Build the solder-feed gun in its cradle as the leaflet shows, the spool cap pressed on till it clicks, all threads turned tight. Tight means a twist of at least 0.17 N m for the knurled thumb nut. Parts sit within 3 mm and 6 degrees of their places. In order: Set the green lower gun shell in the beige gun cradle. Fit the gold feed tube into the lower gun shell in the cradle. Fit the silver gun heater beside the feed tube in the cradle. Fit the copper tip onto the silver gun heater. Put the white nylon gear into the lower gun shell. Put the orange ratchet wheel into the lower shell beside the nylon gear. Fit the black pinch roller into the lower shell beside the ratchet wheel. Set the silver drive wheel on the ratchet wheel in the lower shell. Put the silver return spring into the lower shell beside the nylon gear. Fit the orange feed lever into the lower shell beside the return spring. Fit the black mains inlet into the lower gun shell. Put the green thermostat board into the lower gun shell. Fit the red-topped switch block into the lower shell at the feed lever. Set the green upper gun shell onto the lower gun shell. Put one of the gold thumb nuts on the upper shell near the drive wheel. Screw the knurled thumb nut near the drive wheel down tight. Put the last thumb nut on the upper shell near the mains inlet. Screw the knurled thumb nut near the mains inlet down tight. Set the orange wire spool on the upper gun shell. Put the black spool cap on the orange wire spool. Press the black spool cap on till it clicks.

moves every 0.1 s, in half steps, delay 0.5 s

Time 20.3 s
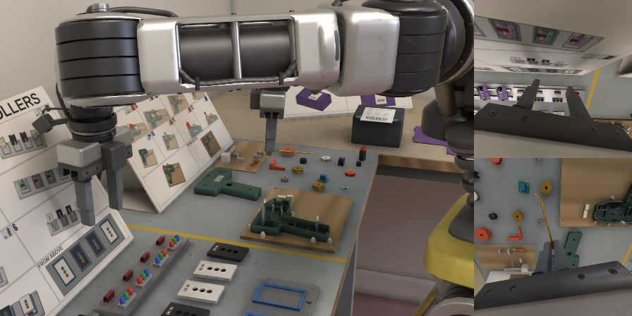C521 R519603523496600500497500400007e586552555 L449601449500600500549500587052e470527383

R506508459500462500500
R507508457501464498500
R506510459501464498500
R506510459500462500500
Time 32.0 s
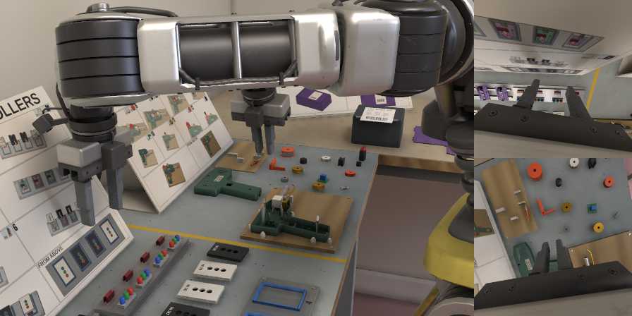C521 R516606537514595529591500458014e572543552 L449601449500600500549500587052e470527383

R498540514
R499524502503500499500
hold
R499500497
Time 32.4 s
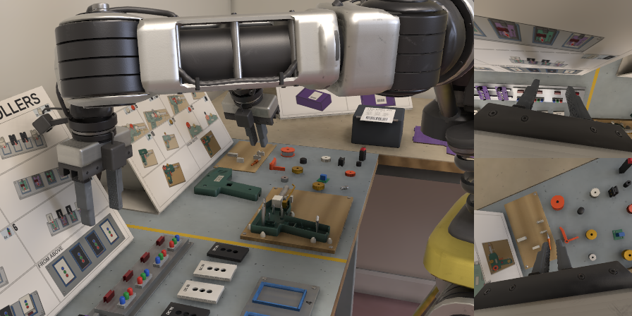C521 R514611557522588541588500453014e570543550 L449601449500600500549500587052e470527383

hold
hold
hold
R500510500
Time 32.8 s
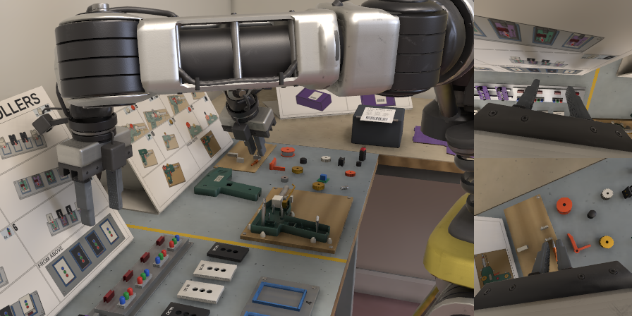C521 R514617559524587544588500453014e568546548 L449601449500600500549500587052e470527383

R500518500499502502500
R500520500
R500516500500502500500
R500510500
R500504500
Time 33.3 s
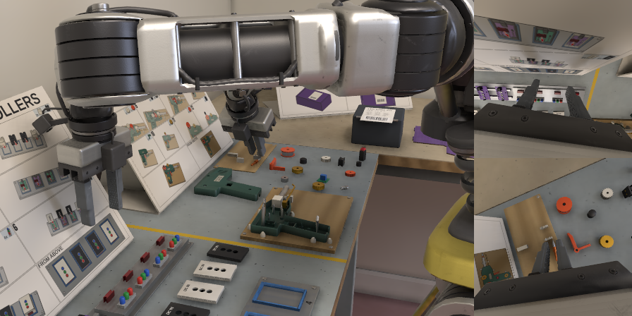C521 R514617559524587544588500453014e568546548 L449601449500600500549500587052e470527383

hold
R500500500500500500486
hold
hold
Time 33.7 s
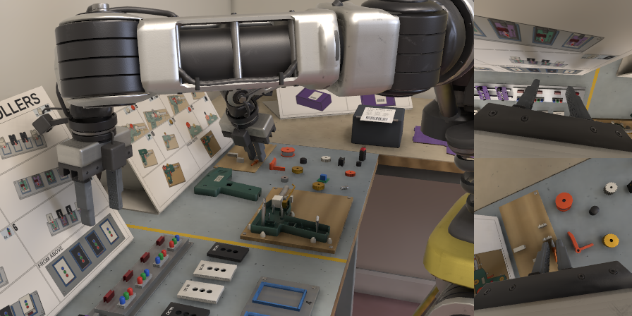C521 R514621559524587543587500451014e567548547 L449601449500600500549500587052e470527383

hold
hold
hold
R505478489495496491500
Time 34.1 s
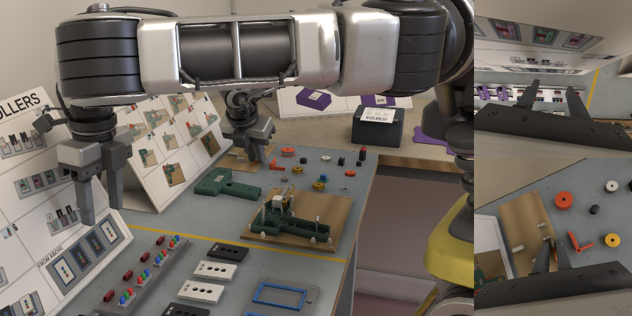C521 R514621559524587543587500451006e567548547 L449601449500600500549500587052e470527383

R513458473490494480500
R522456442486492474500
R532466413484492468500e475484486
R536480400485490466500e464474479
R539492397486490465500e455476468
R540506400486492465500e451482459
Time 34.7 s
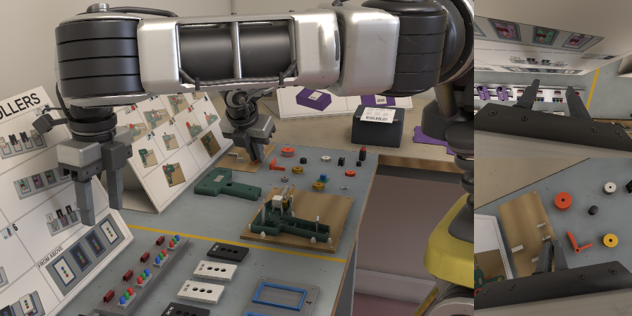C521 R515618557527587542588495453006e566546547 L449601449500600500549500587052e470527383

R536518409486492465500e447490449
R529528434486492465500e453508445
R518528462487492467500
R508520482491496481500
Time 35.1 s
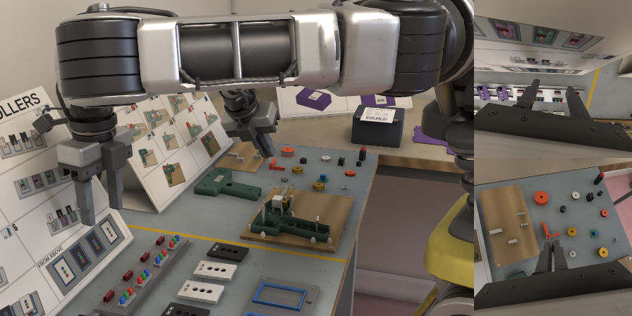C521 R522612538545582535587469462006e559541543 L449601449500600500549500587052e470527383

hold
hold
hold
hold
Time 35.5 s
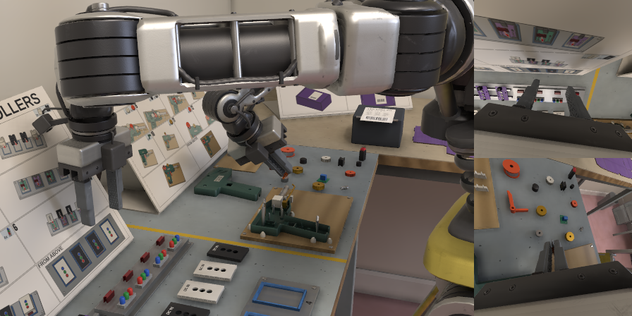C521 R529616521564571530577443472006e549543532 L449601449500600500549500587052e470527383

R500500500
R502500496
R501500494
R497500492
R497500492
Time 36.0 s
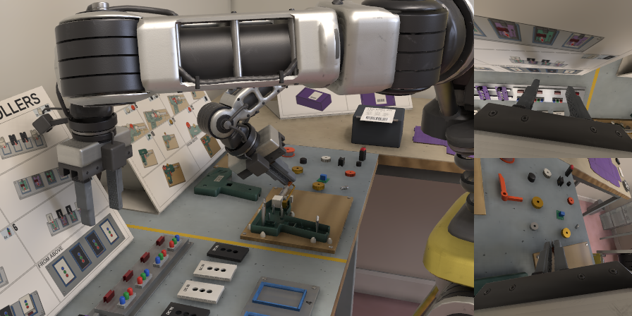C521 R529617520567568529574438474006e549544531 L449601449500600500549500587052e470527383

R498500495
hold
hold
R500500500
R501500503
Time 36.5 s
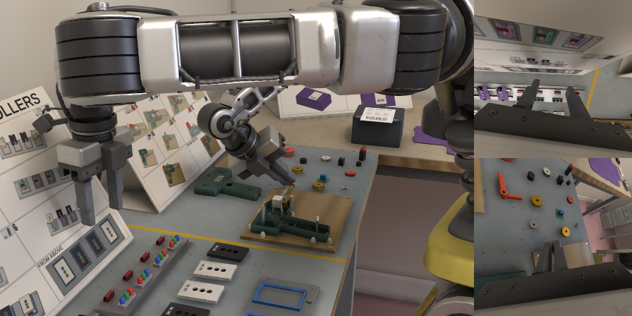C521 R529617518567568529574438474006e549544530 L449601449500600500549500587052e470527383

R501500507
R502500510
hold
hold
R500500500500498500500
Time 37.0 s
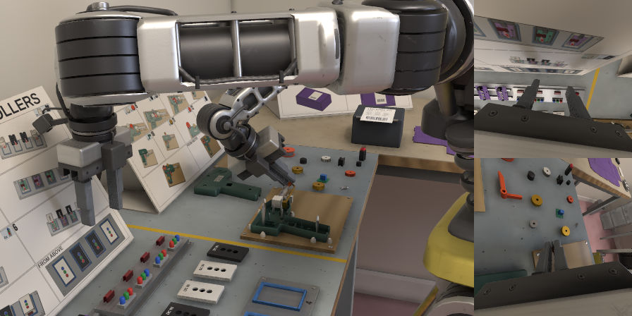C521 R529617519567568529574438474006e549544530 L449601449500600500549500587052e470527383

hold
hold
R496500498
R495498497
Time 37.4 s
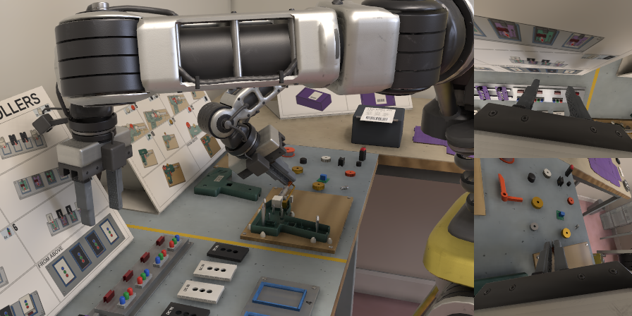C521 R529617520567568529574438474006e549544531 L449601449500600500549500587052e470527383

R496498494
R497500492
R497500492
R498500495
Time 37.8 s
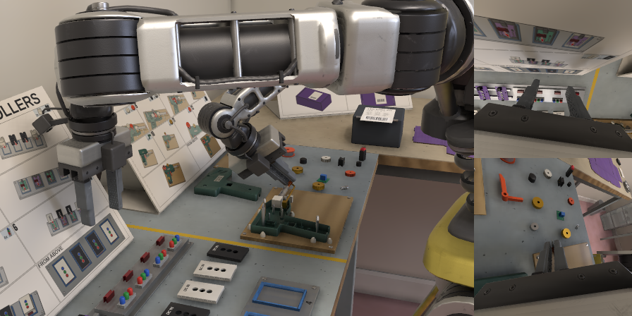C521 R529617520567568530575438475006e549544531 L449601449500600500549500587052e470527383

R500500496
hold
hold
hold
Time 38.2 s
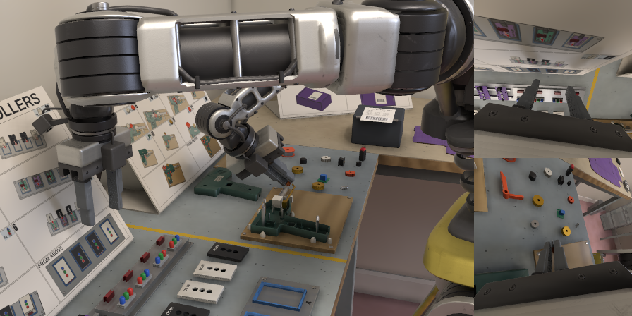C521 R528617518567568530575438475006e548544529 L449601449500600500549500587052e470527383

R496500494
R495500487e490492489
R496500485e485488484
R496500489e490492489
R495500491
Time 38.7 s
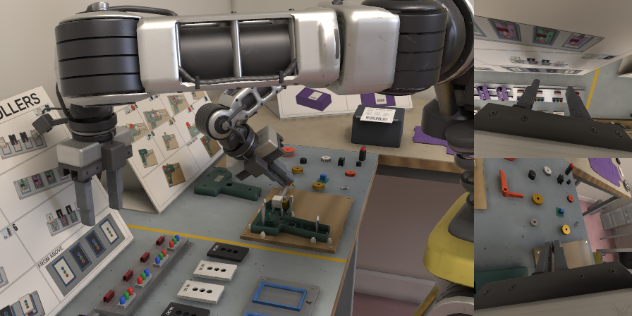C521 R528617518567568530575438475006e548544529 L449601449500600500549500587052e470527383

R498500495
hold
R501500498
hold
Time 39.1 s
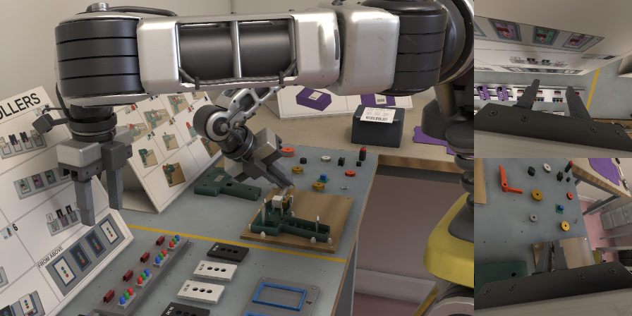C521 R527617515567568530575438475006e546543527 L449601449500600500549500587052e470527383

hold
R500500500500498500510
R500500500500498500506
hold
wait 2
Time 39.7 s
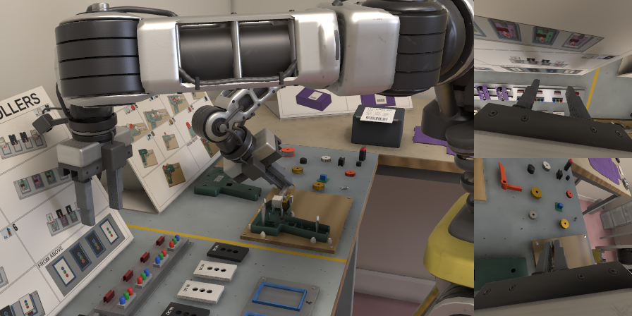C521 R527617514567568530575438475006e546543526 L449601449500600500549500587052e470527383

hold
R483482494500502500500
R472464494498502504500
R496466527495506515500
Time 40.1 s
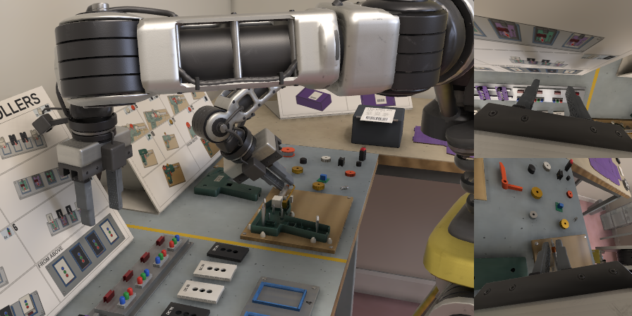C521 R527617514566568530575438475012e546543526 L449601449500600500549500587052e470527383

R531478567491512529523
R551488585488514534500
R556496583489514533500
R556500579489514533500
R558504580491514533500
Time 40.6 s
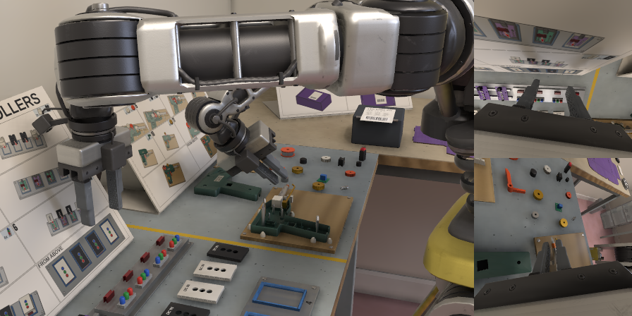C521 R524612515563572528577442475012e546538529 L449601449500600500549500587052e470527383

R557508582491514533500
R557512582491514533500
R555518581491514533500
R551524575491514533500e622500513
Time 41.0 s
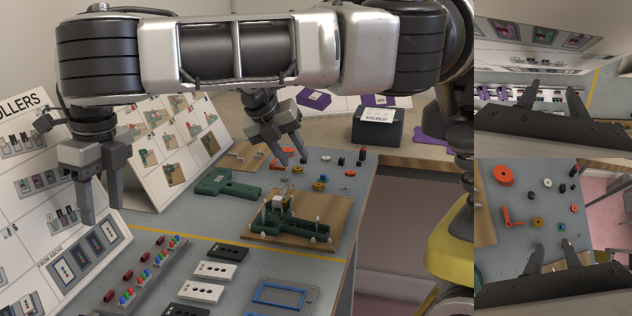C521 R536610534545588515587461470035e570530553 L449601449500600500549500587052e470527383

R535530554494514532500
R518530533495514531500
R507520514496508518500
R502506505499502506500
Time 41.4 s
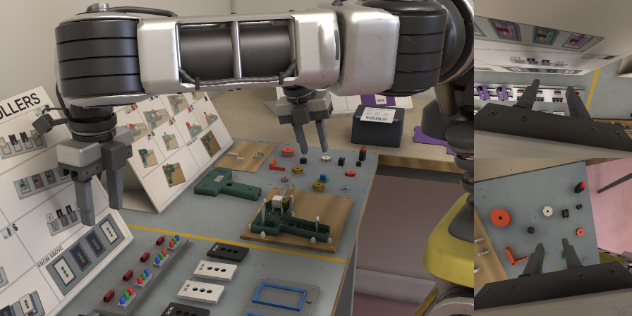C521 R548613552521598505591483462035e600528563 L449601449500600500549500587052e470527383

hold
hold
hold
R499508502
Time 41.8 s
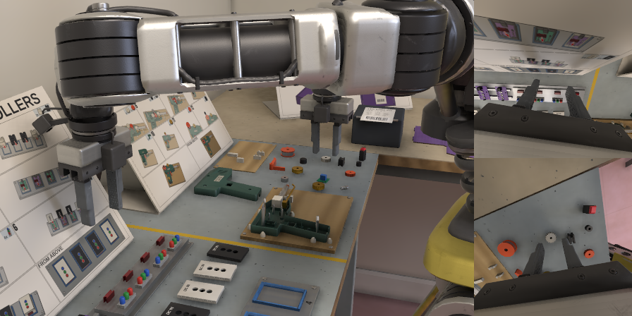C521 R554619560500600500589499455035e617529563 L449601449500600500549500587052e470527383

R500516504
R501518503
R499514502
R499508502
R500504500
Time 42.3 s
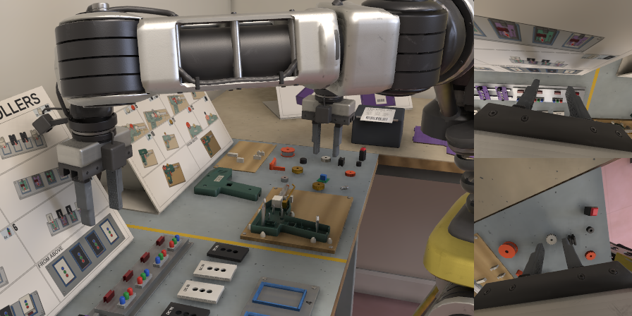C521 R553619560500600500589500455035e617530563 L449601449500600500549500587052e470527383

hold
hold
R500500500500500500478
hold
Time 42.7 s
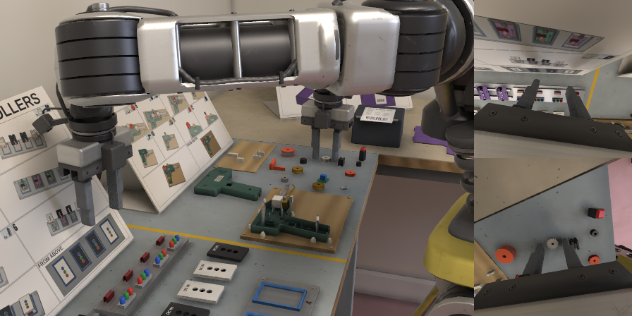C521 R553622561500600500589500455035e616531563 L449601449500600500549500587052e470527383

hold
hold
hold
R500500500500500500493
R500500500500500500504
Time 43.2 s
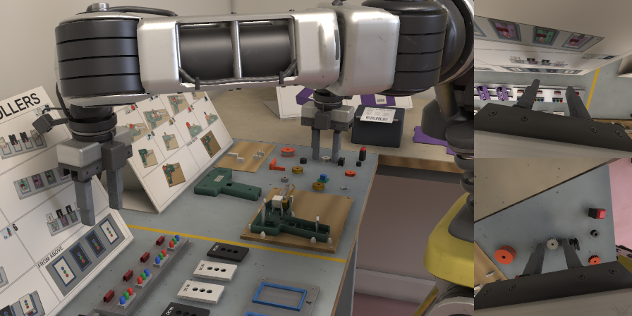C521 R553622561500600500589500455020e616531563 L449601449500600500549500587052e470527383

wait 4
R500474500
R498446495
R491424481
R482414463
R472422443
R466436427e463476503
R462452416e450476503
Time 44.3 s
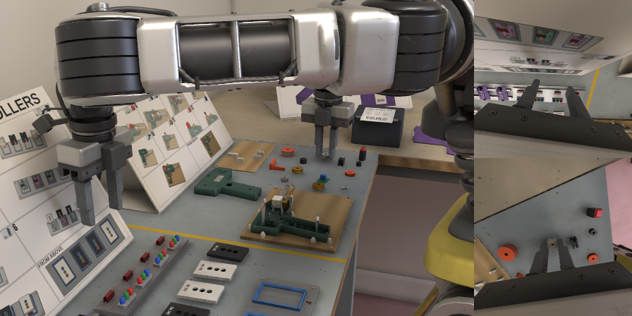C521 R553617560500600500589500455020e618529563 L449601449500600500549500587052e470527383

R457462412e437480502
R454472408e428486499
R453480406e417486494
R456488405
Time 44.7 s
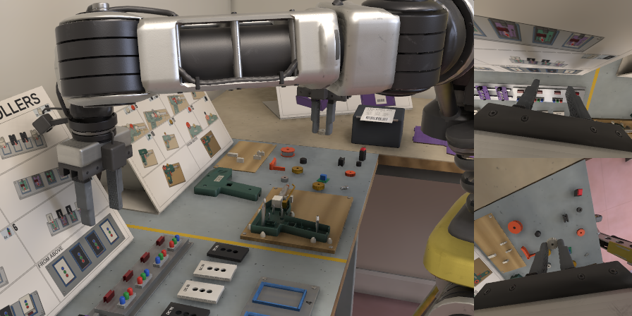C521 R548600549500600500589500455020e615524563 L449601449500600500549500587052e470527383

R454492404
R454500404
R453504406
R453512406e406502456
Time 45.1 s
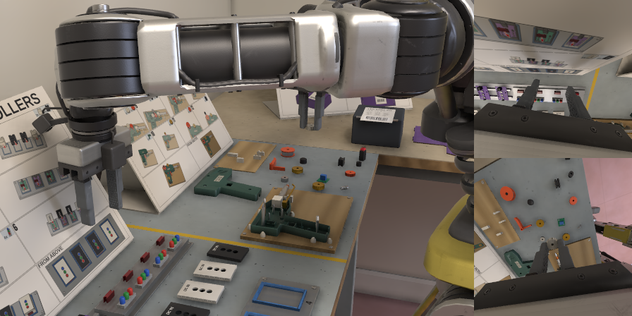C521 R538593528500600500589500455020e599520562 L449601449500600500549500587052e470527383

R455520406
R456530409
R459542417
R470564437
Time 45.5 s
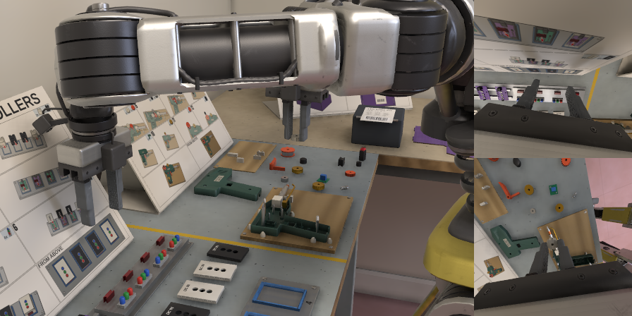C521 R528593507500600500589500454020e577520556 L449601449500600500549500587052e470527383

R481578460
R491572481
R498554495
R500528500
